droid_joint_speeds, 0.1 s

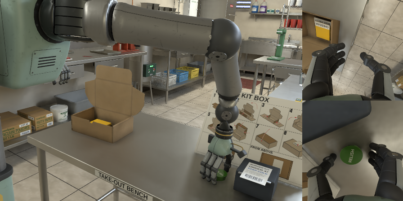R joints 84 71 -122 83 -52 3 -57, 429 -544 17, -1 1 -100, -94 34 1, 84, tips 0 -52 145, 23 49 146, 0 49 146, -23 50 146. L joints 109 65 -117 112 -68 11 57, 478 313 216, 3 -20 -98, -16 96 -21, 38, tips 0 29 145, 23 -27 146, 0 -27 147, -23 -27 147. Torso joints 817. Base. Camera -449 -743 546, 83 47 -30, 50 -86 5

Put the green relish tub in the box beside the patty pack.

[0.00, 0.00, 0.00, 0.00, 0.00, 0.00, 0.00, 0.44, 0.000, 0.021, 0.000, 0.000, -0.033, -0.001, 0.000, -0.023, -0.001, 0.000, -0.010, 0.000, 0.00, 0.00, 0.00, 0.00, 0.00, 0.00, 0.00, 0.70, 0.000, 0.000, 0.000, 0.000, 0.000, 0.000, 0.000, 0.000, 0.000, 0.000, 0.000, 0.000, 0.000, 0.000, 0.000, 0.00]
